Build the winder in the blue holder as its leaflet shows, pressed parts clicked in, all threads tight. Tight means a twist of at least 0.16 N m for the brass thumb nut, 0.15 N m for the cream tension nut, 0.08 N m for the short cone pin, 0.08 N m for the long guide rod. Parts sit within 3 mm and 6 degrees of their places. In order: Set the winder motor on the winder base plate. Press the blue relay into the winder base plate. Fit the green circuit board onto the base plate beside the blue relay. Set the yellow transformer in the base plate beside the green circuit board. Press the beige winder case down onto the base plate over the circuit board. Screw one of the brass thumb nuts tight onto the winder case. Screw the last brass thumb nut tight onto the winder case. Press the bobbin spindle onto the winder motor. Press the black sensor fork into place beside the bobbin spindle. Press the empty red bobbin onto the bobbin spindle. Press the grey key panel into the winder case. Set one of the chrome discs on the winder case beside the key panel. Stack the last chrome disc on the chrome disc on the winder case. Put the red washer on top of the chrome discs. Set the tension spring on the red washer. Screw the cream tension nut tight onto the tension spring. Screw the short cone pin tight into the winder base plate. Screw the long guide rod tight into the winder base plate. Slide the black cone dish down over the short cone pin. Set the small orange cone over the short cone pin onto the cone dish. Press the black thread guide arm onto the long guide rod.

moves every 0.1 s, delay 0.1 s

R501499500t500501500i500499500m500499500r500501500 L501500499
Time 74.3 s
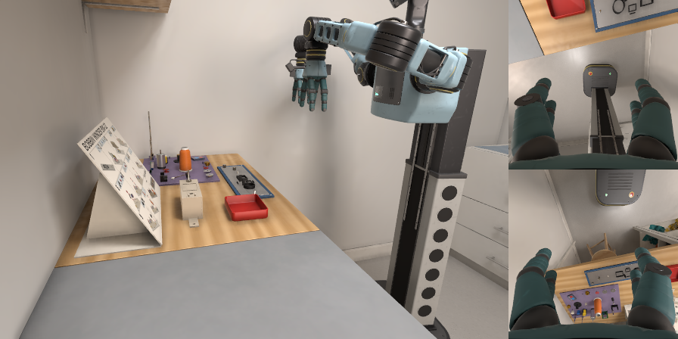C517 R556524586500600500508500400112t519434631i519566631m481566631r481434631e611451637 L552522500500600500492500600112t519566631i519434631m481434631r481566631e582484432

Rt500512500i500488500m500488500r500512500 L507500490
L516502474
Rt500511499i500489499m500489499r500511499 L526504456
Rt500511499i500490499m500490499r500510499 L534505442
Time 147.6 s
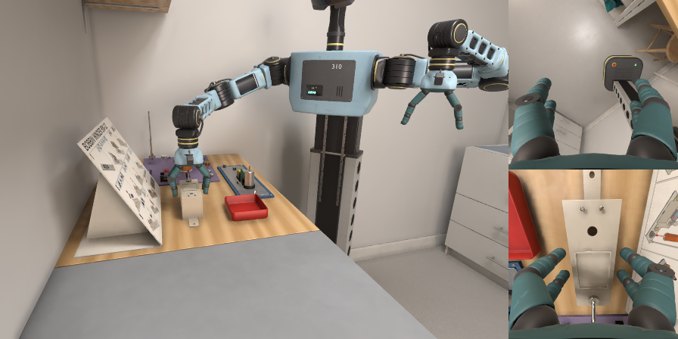C517 R458585475500600500403500475074t519455631i519545631m481544631r481455631e474519549 L628528463500600500414500551112t519566631i519434631m481434631r481566631e692495499

hold
hold
hold
Rt500513500i500487500m500488500r500511500
hold
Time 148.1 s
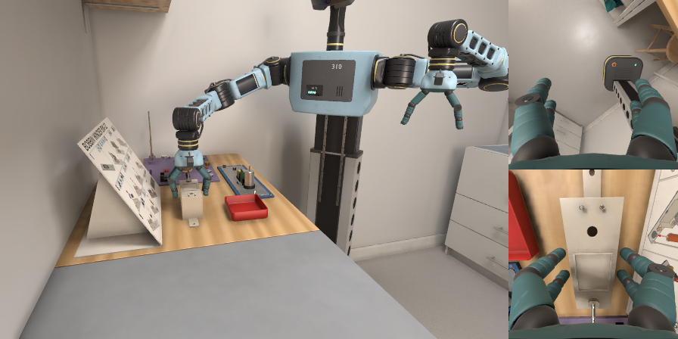C517 R458586475500600500403500475074t519455631i519545631m481544631r481455631e474520549 L628528463500600500414500551112t519566631i519434631m481434631r481566631e692495499

Rt500507500i500494500r500511500
Ri500495500m500495500r500505500
Rt500506499i500490499m500491499r500508499
Rt500521496i500470493m500471493r500528493
Rt500532490i500455481m500455481r500545481
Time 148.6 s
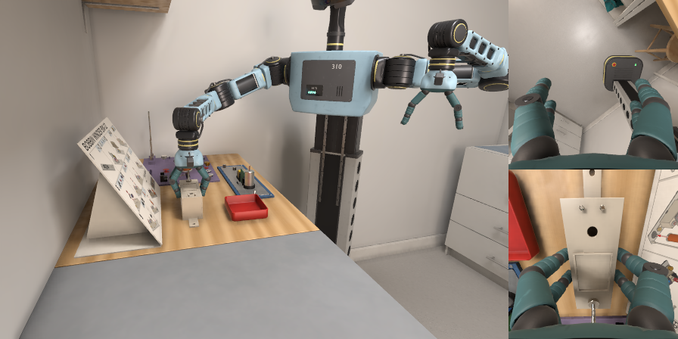C517 R458586475500600500403500475053t519465631i519534631m481534631r481465631e474520549 L628528463500600500414500551112t519566631i519434631m481434631r481566631e692495499

Rt500533489i500454479m500454479r500546479
Rt500528491i500458483m500458483r500540484
Rt500524494i500463487m500463487r500535488
Rt499522495i500466489m500466489r500532490
Rt499520495i500468490m500469490r500529491
Rt500519496i500470491m500470491r500528492
Rt500518496i500471492m500471492r500527493
R500497501i500472492m500472492r500526493
R501488501
R502476502500499500500t500517497
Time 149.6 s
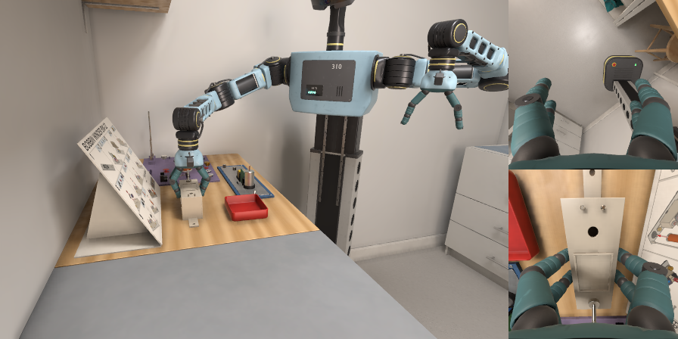C517 R458586475500600500403500475052t519466630i519534631m481534631r481466631e474520549 L628528463500600500414500551112t519566631i519434631m481434631r481566631e692495499

R510462507500496500500i500472493r500525494
R521452513500491500500
R537451522500487500500
R548457528500484500500
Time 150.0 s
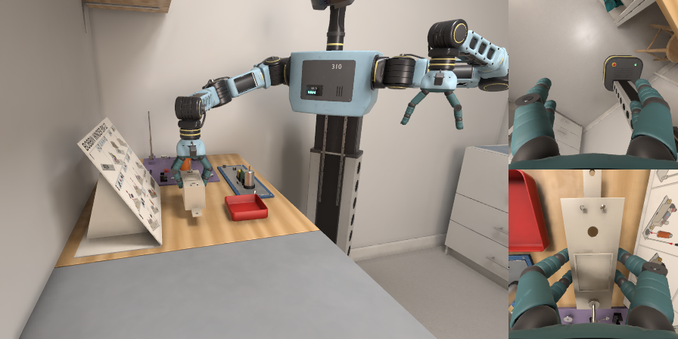C517 R461577476500600500404500471052t519466630i519534631m481534631r481466631e471517552 L628528463500600500414500551112t519566631i519434631m481434631r481566631e692495499

R553470531501484499500
R549484529501486499500
R537501522502490499500
R524512515501493499500
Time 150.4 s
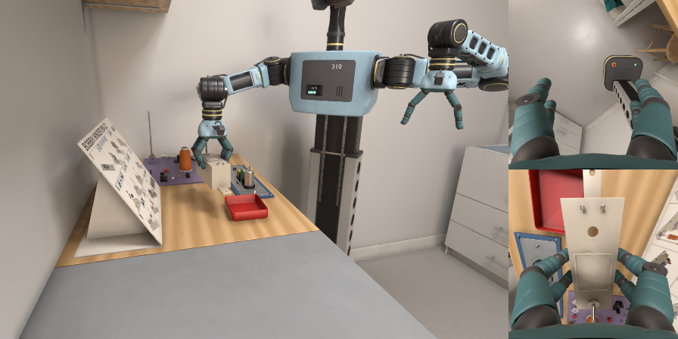C517 R477565484499600499411499455052t519466630i519534631m481534631r481466631e466515560 L628528463500600500414500551112t519566631i519434631m481434631r481566631e692495499

R512514508
hold
Ri500473493m500473493
hold
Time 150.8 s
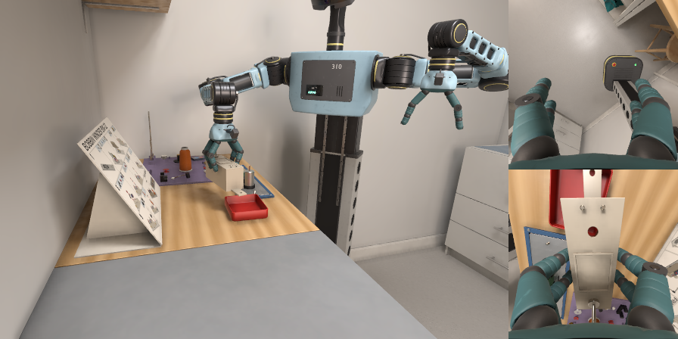C517 R483569487500600500414500450052t519466630i519534631m481534631r481466631e466517562 L628528463500600500414500551112t519566631i519434631m481434631r481566631e692495498

hold
hold
B501502494
B504504483
B508507470
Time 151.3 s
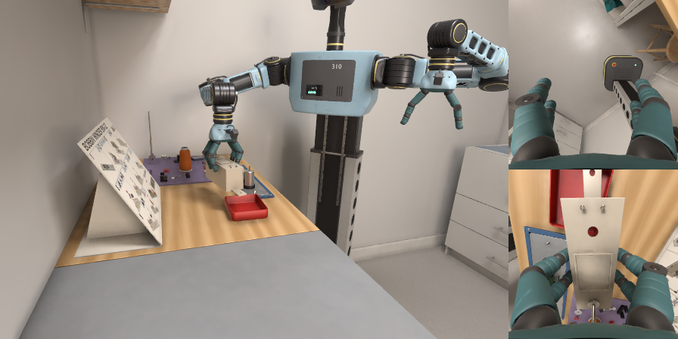C517 R482569488500600500413500451052t519466630i519534631m481534631r481466631e466517563 L627528462500600500415500552112t519566631i519434631m481434631r481566631e692495498

B511510458
R500500500 B513512446
B515514437
B518516429
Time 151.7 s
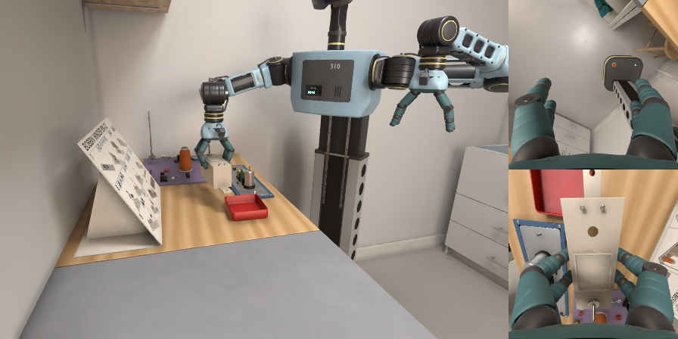C517 R474569496500600500407500462052t519466630i519534631m481534631r481466631e467517571 L614528452500600500422500562112t519566631i519434631m481434631r481566631e684495481

B519518424
B520518419
B521518418
B521518418
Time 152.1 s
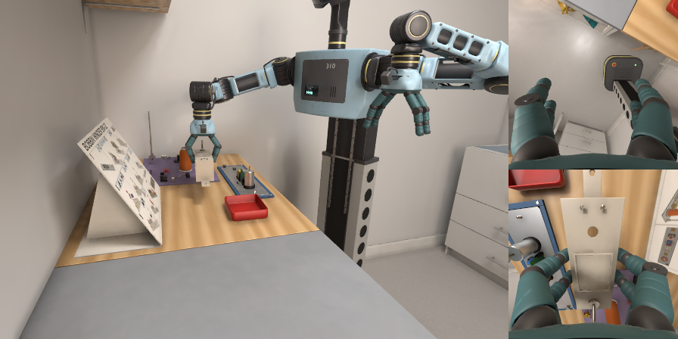C517 R462569512500600500401500483052t519466630i519534631m481534631r481466631e471517586 L589528438500600500437500578112t519566631i519434631m481434631r481566631e665495453

B520518421
B518517426
B517515433
B515513441
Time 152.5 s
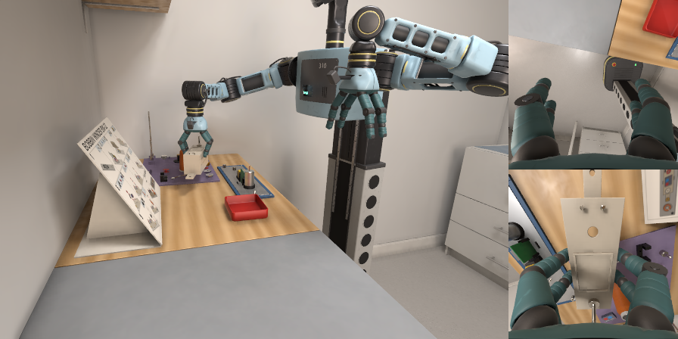C517 R454569530500600500400500505052t519466630i519534631m481534631r481466631e479517601 L562528430500600500456500590112t519566631i519434631m481434631r481566631e638495428

B512511451
B509509462
B506506475
B503503488
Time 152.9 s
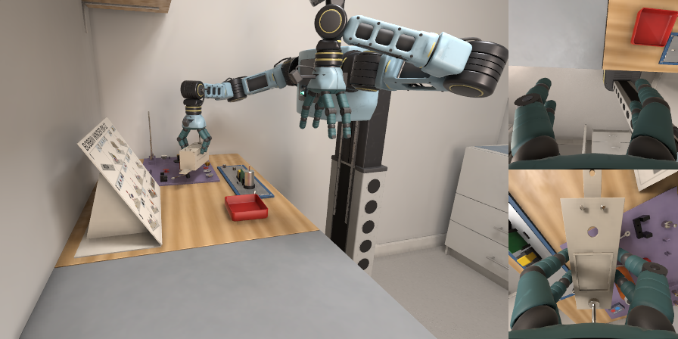C517 R450569541500600500402500518052t519466630i519534631m481534631r481466631e486517609 L545528429500600500468500595112t519566631i519434631m481434631r481566631e618495415

hold
hold
hold
hold
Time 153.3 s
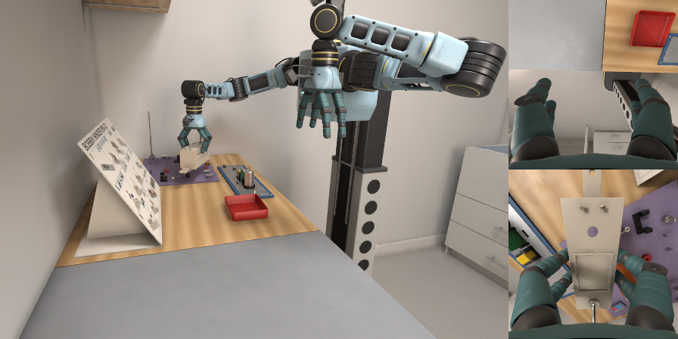C517 R451569543500600500402500519052t519466630i519534631m481534631r481466631e487517610 L544528429500600500469500595112t519566631i519434631m481434631r481566631e615495413

R510496499500498500500
R522492497500496500500
R538487494500491500500
R551483491500487500500
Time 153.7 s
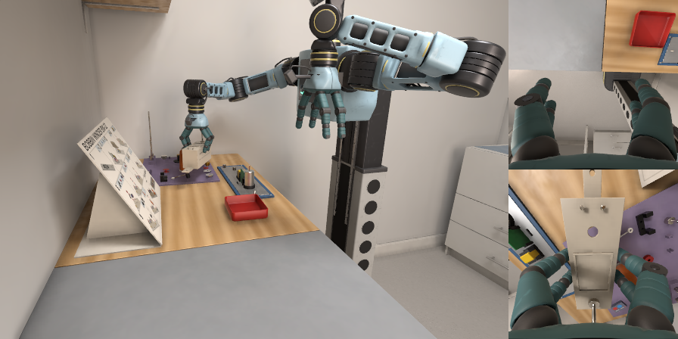C517 R454568542500600500401500517052t519466630i519534631m481534631r481466631e487517611 L543528429500600500469500595112t519566631i519434631m481434631r481566631e615495413

R563479488500482500500
R571476486500478499500
R574477486501477499500
R572480487501477499500
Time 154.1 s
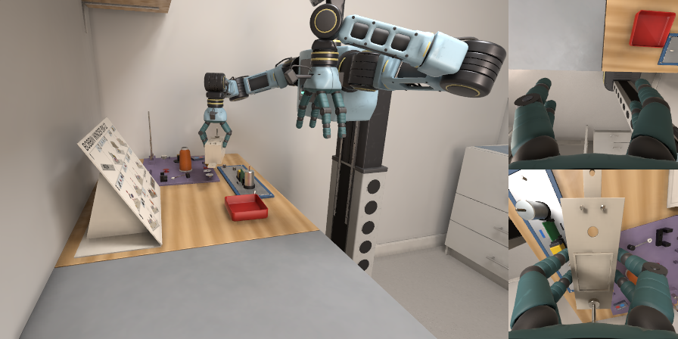C517 R474561537499600499400499497052t519466630i519534631m481534631r481466631e488516612 L543528429500600500469500595112t519566631i519434631m481434631r481566631e615495413

R565488489500481499500e494496484
R556496491500484499500e494495485
R541506494500489499500e496498488
R526512496500492499500
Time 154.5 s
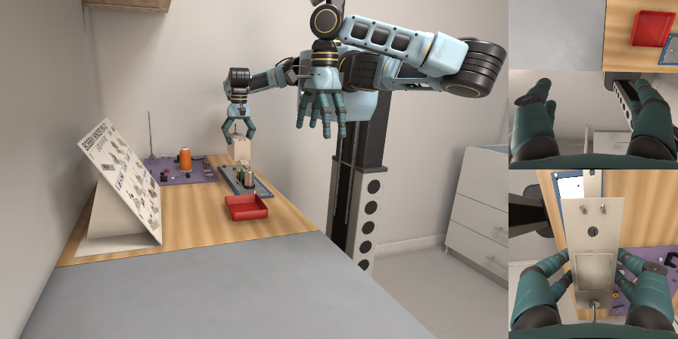C517 R494557532499600500403499475052t519466630i519534631m481534631r481466631e486516608 L543528429500600500469500595112t519566631i519434631m481434631r481566631e615496413

R514512498
R507508500
R503503501500499499500
hold
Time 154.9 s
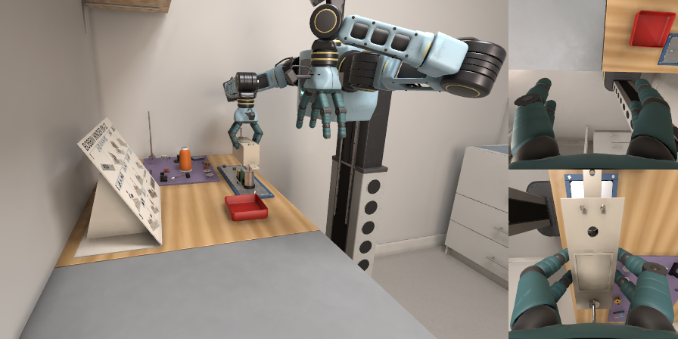C517 R499561531500600500404500470052t519466630i519534631m481534631r481466631e486517606 L543528429500600500469500595112t519566631i519434631m481434631r481566631e615496413

hold
hold
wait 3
R501501501
R501504502500501501500
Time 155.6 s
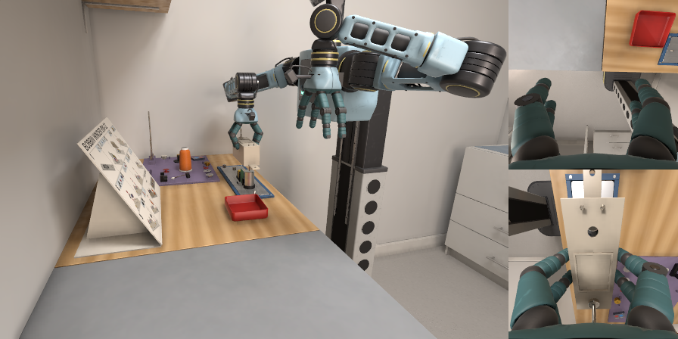C517 R499561531500600500405500470052t519466630i519534631m481534631r481466631e486517606 L543528429500600500469500595112t519566631i519434631m481434631r481566631e615496413

R502511502
R501519502
R501527502
R501532501
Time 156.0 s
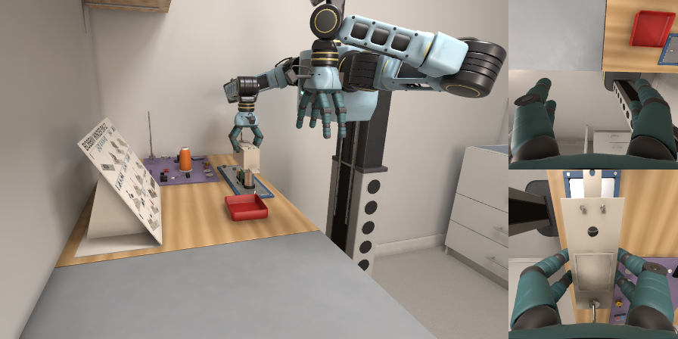C517 R499565531500600500404500471052t519466630i519534631m481534631r481466631e486518606 L543528429500600500469500595112t519566631i519434631m481434631r481566631e615496413

R501534501
R501534501
R500526502
R501516502
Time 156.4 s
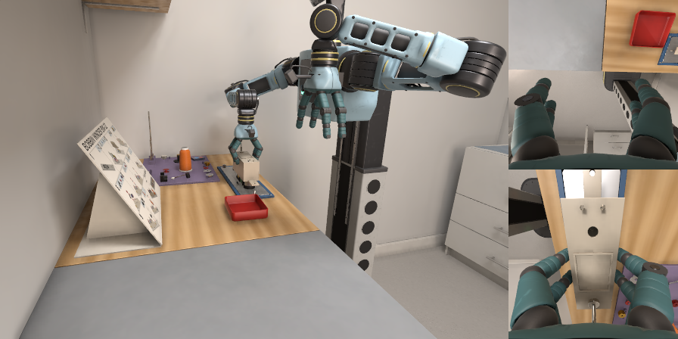C517 R499577531500600500404500471052t519466630i519534631m481534631r481466631e488522607 L543528429500600500469500595112t519566631i519434631m481434631r481566631e615496413

R501507501
R501503501
hold
hold
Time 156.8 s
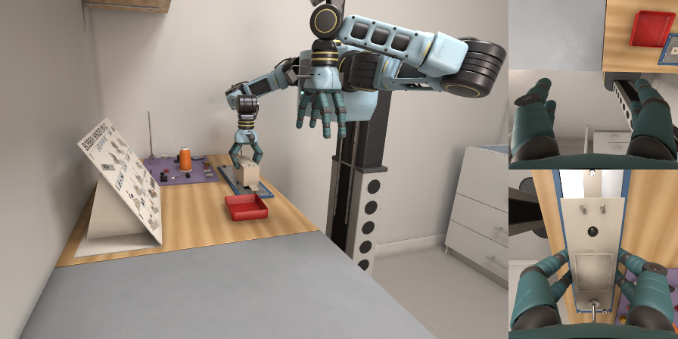C517 R499580531500600500404500471052t519466630i519534631m481534631r481466631e489524607 L543528429500600500469500595112t519566631i519434631m481434631r481566631e615496413

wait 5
R500500501
R500501501500499499500
R501502501
R501503501
R501503501
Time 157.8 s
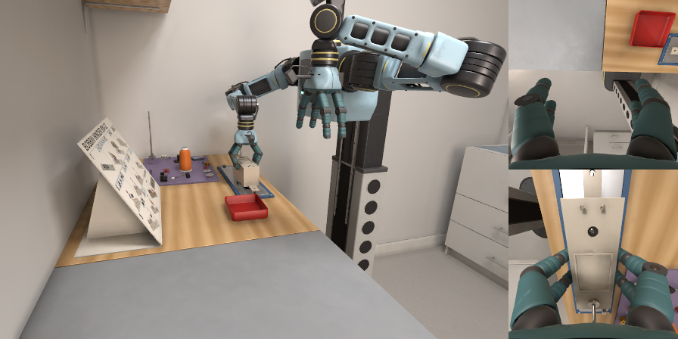C517 R499581531500600500405500470052t519466630i519534631m481534631r481466631e489524607 L543528429500600500469500595112t519566631i519434631m481434631r481566631e615496413

R500503501
R501502501
R501502501
hold
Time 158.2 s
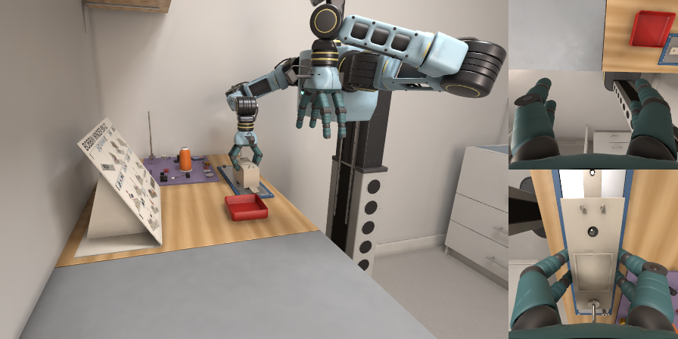C517 R499582531501600500405501470052t519466630i519534631m481534631r481466631e489524607 L543528429500600500469500595112t519566631i519434631m481434631r481566631e615496413

hold
hold
R500500502499500501500
R500502502
R500503502
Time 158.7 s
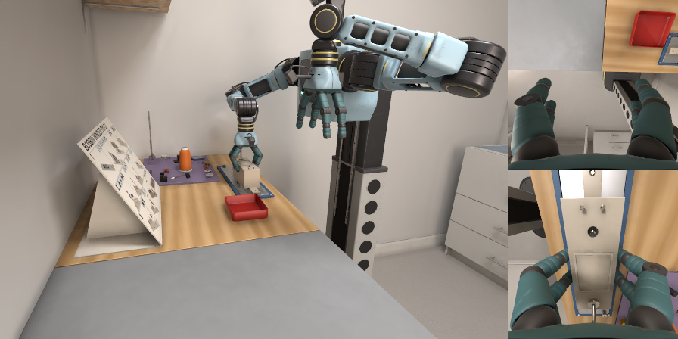C517 R499582531500600500405500470052t519466630i519534631m481534631r481466631e489524607 L543528429500600500469500595112t519566631i519434631m481434631r481566631e615496413

R500504502
R500504501
R501504501i499473492m499473492r499525494
R501504501
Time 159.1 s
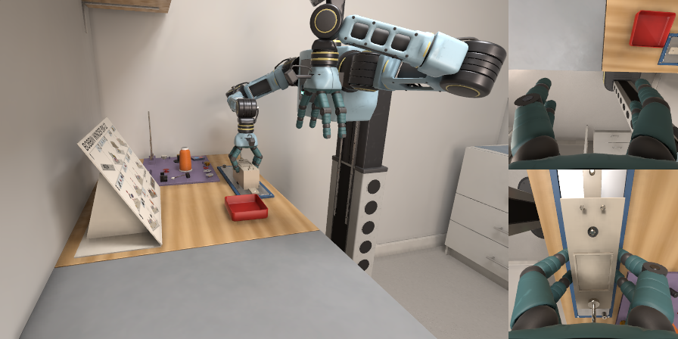C517 R499584531500600499405500470052t519466630i519534631m481534631r481466631e489525608 L543528429500600500469500595112t519566631i519434631m481434631r481566631e615496413

R500505502
R500506502
R500508502
R500508502
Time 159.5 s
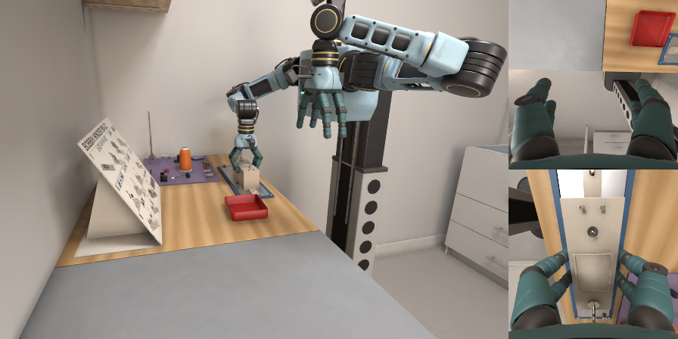C517 R499584531500600499405499470052t519466630i519534631m481534631r481466631e489525608 L544528429500600500469500595112t519566631i519434631m481434631r481566631e615495413

R500509502
Ri500473493m500473493r500527493
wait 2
R500502502
R500498502t500514498i500479496m500479496r500520496
R500497502t500505499i500493499m500493499r500507499
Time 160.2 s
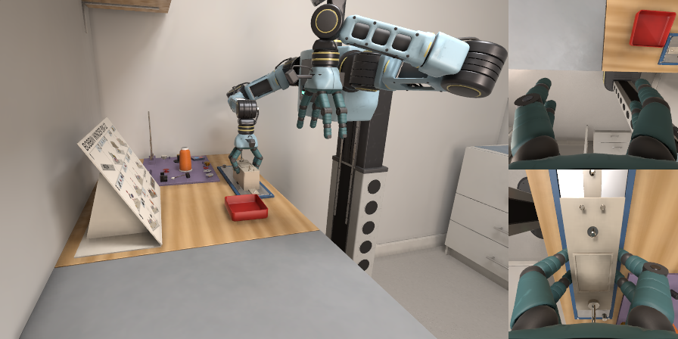C517 R499584531500600499405500470052t519466630i519534631m481534631r481466631e490525608 L544528429500600500469500595112t519566631i519434631m481434631r481566631e615495413

Rt500499500i500501500m500501500r500499500
Rt500497500i500503500m500503500r500497500
Rt500496500i500505500m500505500r500496500
Rt500493500i500507500m500507500r500493500
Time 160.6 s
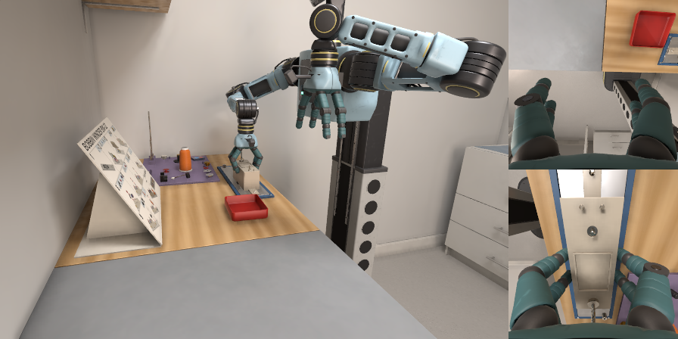C517 R499584531500600500405500470056t519464630i519536631m481536631r481463631e489525608 L543528429500600500469500595112t519566631i519434631m481434631r481566631e615496413

Rt500495500r500495500
Ri500503500m500503500
hold
hold
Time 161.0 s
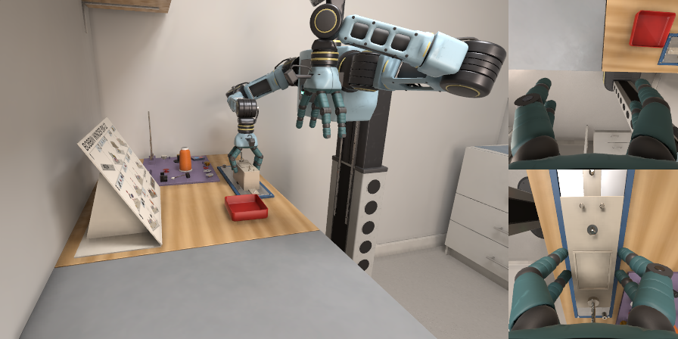C517 R499584531500600499405500470068t519458630i519542631m481542631r481458631e489525608 L543528429500600500469500595112t519566631i519434631m481434631r481566631e615496413

R501488501t500513500i500488500m500488500r500512500
R500476503500501500500i500487500
R496466514500504500500t500512500i500488500m500488500r500512500
R491464528500508500500t500505499i500491499m500491499r500508499
R485473548500513500500t500515497i500478495m500478495r500522495
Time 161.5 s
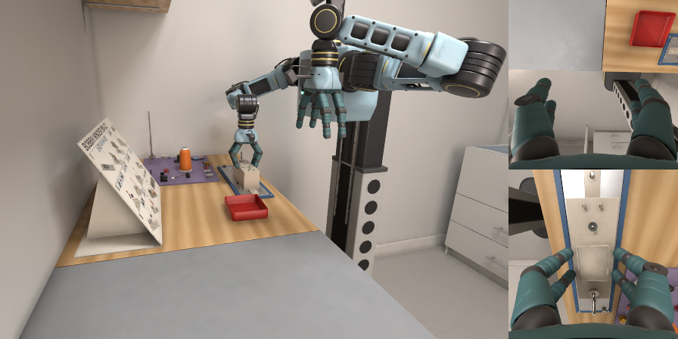C517 R499578532500600499404499471049t519468631i519533631m481534631r481467631e489522609 L543528429500600500469500595112t519566631i519434631m481434631r481566631e615496413

R480486563500517500500t500515497i500478494m500478494r500522494
R475499572501520499500t500500501i500502501m500502501r500499501
R471505574501522499500
R464508571501523500500
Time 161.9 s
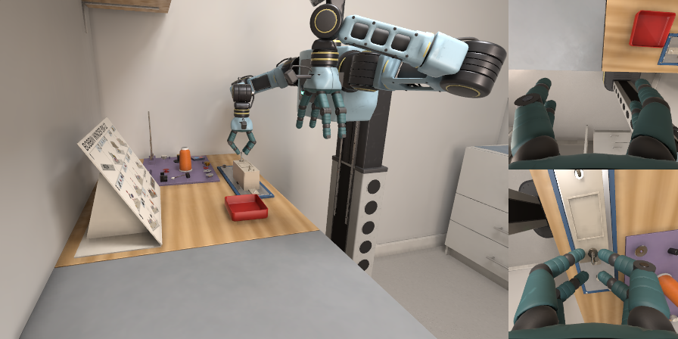C517 R493572550500600499401499487017t519481629i519515627m481515628r481485628e496515627 L543528429500600500469500595112t519566631i519434631m481434631r481566631e615496413

R458509567501524500500
R451509561501524500500
R446510556501523500500
R444511549501521501500
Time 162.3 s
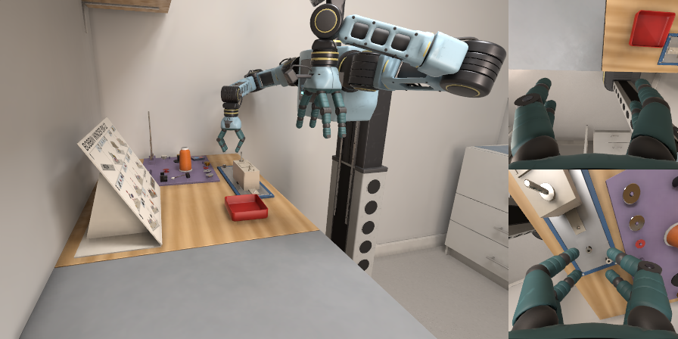C517 R481575572501600499401501514037t519473631i519527631m481527631r481474631e509507643 L543528429500600500469500595112t519566631i519434631m481434631r481566631e615496413

R447514542501519501500
R455518534501515501500
R464521526500512501500
R476523518500508501500
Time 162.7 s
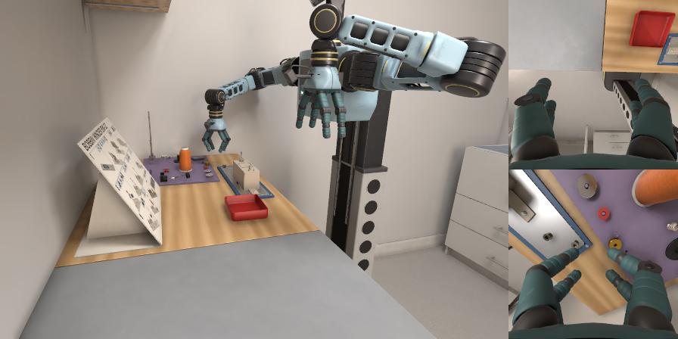C517 R464579588501600500407501536037t519473631i519527631m481527631r481474631e512505645 L543528429500600500469500595112t519566631i519434631m481434631r481566631e615496413

R486521510500506501500
R494516505
hold
R500504500
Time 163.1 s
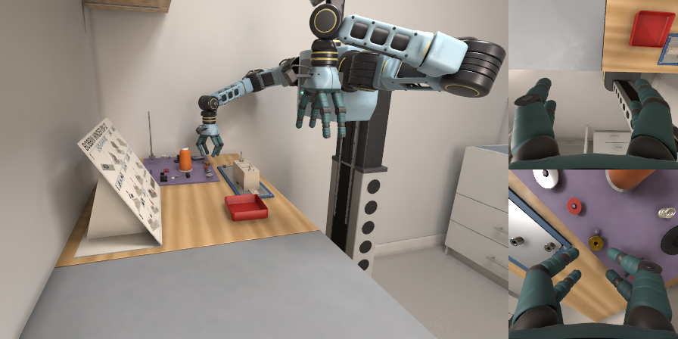C517 R458586593501600500410501543037t519473631i519527631m481527631r481474631e510507643 L543528429500600500469500595112t519566631i519434631m481434631r481566631e615496413

hold
hold
hold
hold
hold
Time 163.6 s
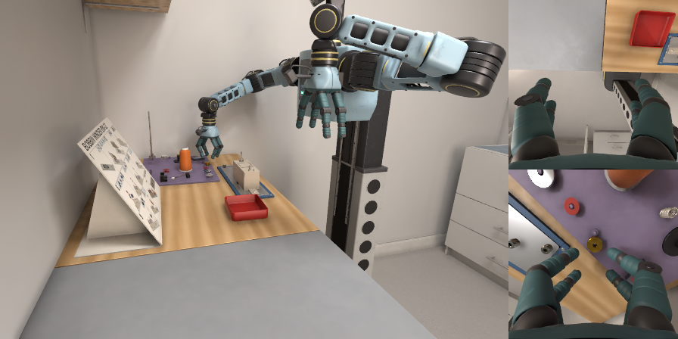C517 R457587593500600500410500543037t519473631i519527631m481527631r481474631e510508643 L543528429500600500469500595112t519566631i519434631m481434631r481566631e615496413

hold
R499505500
R498511500500500501500
R498515500
R499516500
R500514500
